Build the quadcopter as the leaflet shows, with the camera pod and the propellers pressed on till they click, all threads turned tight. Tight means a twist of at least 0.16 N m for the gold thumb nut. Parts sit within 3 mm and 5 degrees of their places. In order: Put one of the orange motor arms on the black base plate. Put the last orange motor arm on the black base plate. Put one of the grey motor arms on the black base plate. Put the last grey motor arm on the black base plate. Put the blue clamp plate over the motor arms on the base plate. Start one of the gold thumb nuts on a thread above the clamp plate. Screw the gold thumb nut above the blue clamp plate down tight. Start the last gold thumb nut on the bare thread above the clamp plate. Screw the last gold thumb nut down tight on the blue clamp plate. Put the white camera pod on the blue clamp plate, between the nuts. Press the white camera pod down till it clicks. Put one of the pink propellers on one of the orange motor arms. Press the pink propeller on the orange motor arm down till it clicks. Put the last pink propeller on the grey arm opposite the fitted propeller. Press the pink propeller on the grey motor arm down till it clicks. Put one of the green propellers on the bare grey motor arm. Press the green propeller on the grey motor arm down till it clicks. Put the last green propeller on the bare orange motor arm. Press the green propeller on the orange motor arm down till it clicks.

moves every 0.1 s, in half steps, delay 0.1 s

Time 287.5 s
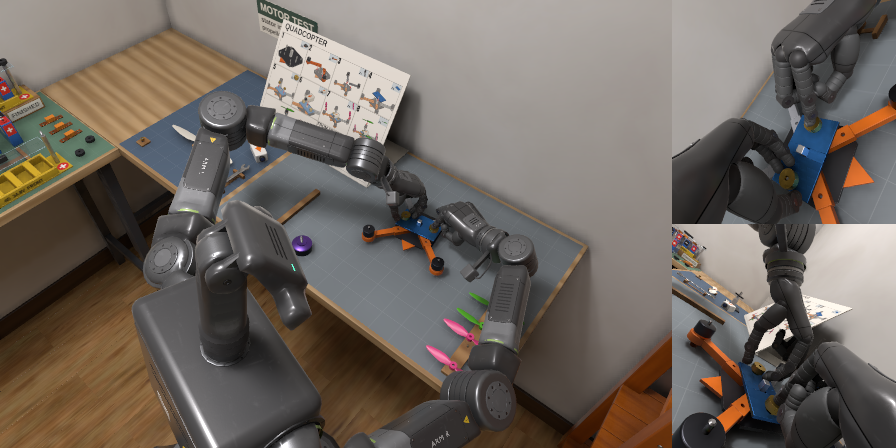C549 R558724438465579550454439565000t521544580i517550625m506543574r490540566l478539560e559708330 L541725449501600500407501463026t514474625i524433625m506432625r490460566l479461559e442662457

L503500499500418500500t502498500i500499501
Ri500498499 L503500499501436498500t504493500i500503501m500504501e548480482
L503500497500466500500i500504500
Lt508493500i500505500m500505500
Lt509485497i499506498m500505498
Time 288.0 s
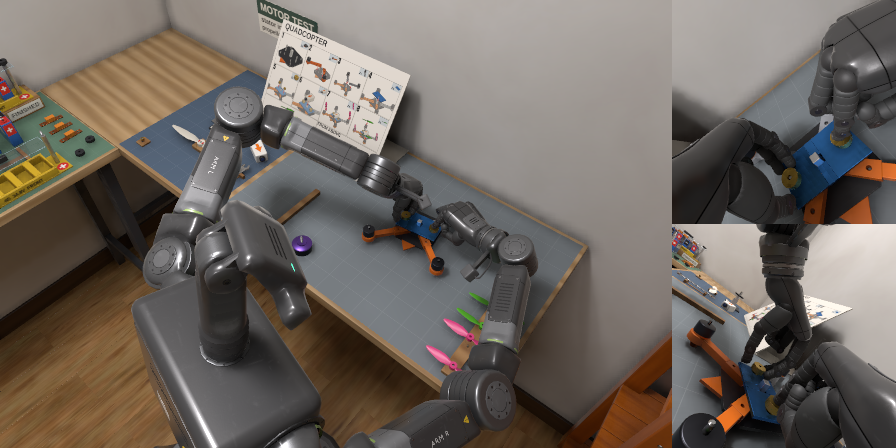C549 R558723438466579550454439565000t521544580i517550625m506543574r490540566l478539560e559708330 L540725450501600500438501422023t506474625i524435626m506435626r490460566l479461559e451658454

Lt511467488i498514495m500513494r500500498l500500498
Lt513456479i497520492m499518491r500500497l501500497
L504500495500520500500t510468485i497517493m499512494r500500497
L506500496498552499500t510474489i497515495m500505498r500500497l501499497
L506500496498576499500t511486495i497509497m501500500r500500497
